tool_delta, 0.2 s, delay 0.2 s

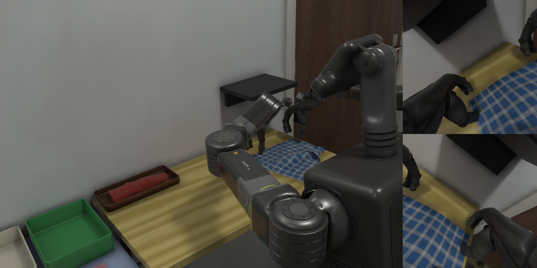R 301 627 1345, -6 100 -5, -56 0 83, 46, tips 15 17 125, 23 77 126, 7 78 125, -10 40 66, -22 39 60. L 138 628 1234, 7 100 4, 56 -1 -83, 45, tips 15 -17 124, 24 -77 125, 6 -77 125, -10 -40 66, -21 -39 59. Base. Camera 672, -3 41 91, 100 8 0

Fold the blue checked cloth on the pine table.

R499499502500500500497t500503500i500497500m500498500r500500500l500500500 L500500501500500500496t500496500i500503500m500503500r500500500l500500500 B500500500
